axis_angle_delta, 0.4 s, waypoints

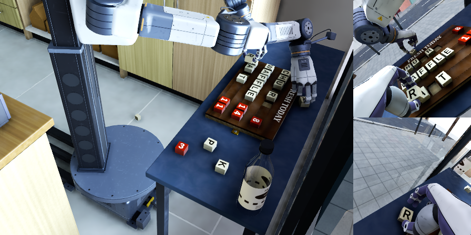R 712 -141 804, 20 0 -98, -1 -100 0, 38, tips 15 20 124, 24 74 126, 7 73 125, -10 40 66, -21 39 59. L 538 41 833, 1 -11 -99, -81 58 -7, 25, tips 15 -28 124, 23 -68 125, 7 -68 125, -10 -43 56, -22 -42 51. Base. Camera 257 -1086 1588, 1 72 -69, 100 1 3

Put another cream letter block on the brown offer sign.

right position: 0.0 0.0 0.0; rotation: -0.89 -0.45 0.02 0.2; gripper: 3.8; thumb: 0.0 -0.1 0.0; index: 0.0 0.1 0.0; ring: 0.0 0.0 0.0; little: 0.0 0.0 0.0
left position: -1.5 -4.6 -0.7; rotation: -0.30 -0.09 0.95 6.3; gripper: 1.1; thumb: 0.2 -1.7 -0.5; index: -0.1 0.9 -0.2; middle: -0.1 0.8 -0.3; ring: 0.0 0.1 0.0; little: 0.0 0.0 0.0
base: 0.0 0.0 0.0
